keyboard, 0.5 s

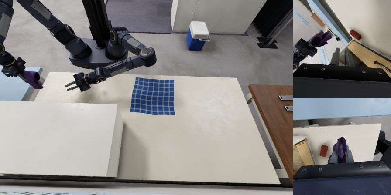R -716 651 527, 0 100 0, -2 0 100, 14. L -479 702 495, -93 27 -26, 37 65 -66, 14. Base. Camera 824, 2 85 52, 100 -2 0

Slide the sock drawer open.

R> x7 L> a19 f49 s16 i30 q13 l5
